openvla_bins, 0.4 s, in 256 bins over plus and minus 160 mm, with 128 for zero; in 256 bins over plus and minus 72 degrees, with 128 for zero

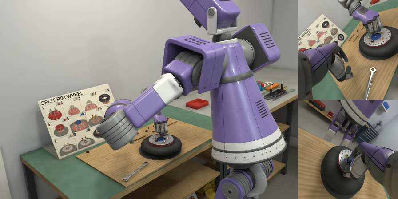R 59 180 1511, 3 98 17, 45 14 -88, 6, tips 17 32 106, 18 62 108, 7 44 74, -10 40 66. L -83 185 1341, 5 95 31, 24 29 -93, 9, tips 17 -30 106, 18 -64 108, 6 -43 74, -10 -40 66. Base. Camera 709, -5 -95 -31

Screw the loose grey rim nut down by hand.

128 128 127 128 130 129 2 128 132 128 128 124 128 128 128 128 128 128 128 128 128 128 128 128 128 24 128 128 128 128 128 128 128 128 128 128 128 128 128 128 128
